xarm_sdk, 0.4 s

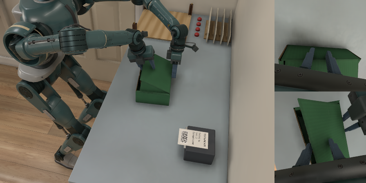R 489 18 124, 26 27 -93, 94 14 30, 46. L 608 73 68, 4 -29 -96, 16 -94 29, 32. Base. Camera 763 -935 995, -22 65 -72, 95 32 0
right.set_servo_cartesian([489.4, 18.2, 123.5, 162.0, -12.4, 102.7])
right.set_gripper_position(357)
left.set_servo_cartesian([607.9, 73.0, 68.4, 163.2, 0.2, 9.4])
left.set_gripper_position(248)
base.move(0.0, 0.0, 0.0)

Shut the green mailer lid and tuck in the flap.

right.set_servo_cartesian([481.5, 16.3, 102.9, 153.9, -11.9, 104.5])
right.set_gripper_position(351)
left.set_servo_cartesian([606.4, 72.5, 67.6, 163.2, 0.6, 9.1])
left.set_gripper_position(249)
base.move(0.0, 0.1, 0.0)
